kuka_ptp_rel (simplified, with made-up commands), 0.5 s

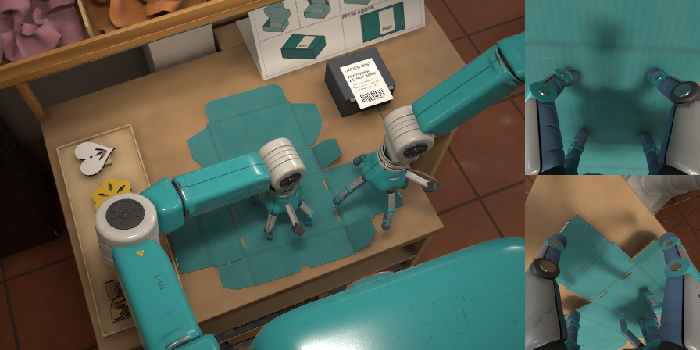R joints 116 43 -125 121 103 -33 -5, 362 -118 82, 1 17 -99, 2 99 17, 126, tips 0 -71 123, 73 0 123, 0 72 123, -73 0 123. L joints 77 28 -83 95 -102 78 -141, 411 52 14, 1 -1 -100, -73 69 -1, 99, tips 0 58 123, 56 0 122, 0 -54 123, -61 0 123. Torso joints 468. Base. Camera -56 225 1168, 43 -13 -89, -33 -94 -2

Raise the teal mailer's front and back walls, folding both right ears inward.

R: GRIP(65.8)
R: SET_thumb({thumb_x 0.0, thumb_y 34.1, thumb_z 5.6})
R: SET_index({index_x -29.7, index_y 0.0, index_z 6.8})
R: SET_middle({middle_x 0.0, middle_y -30.7, middle_z 7.4})
R: SET_ring({ring_x 30.8, ring_y 0.0, ring_z 7.4})
L: GRIP(100.3)
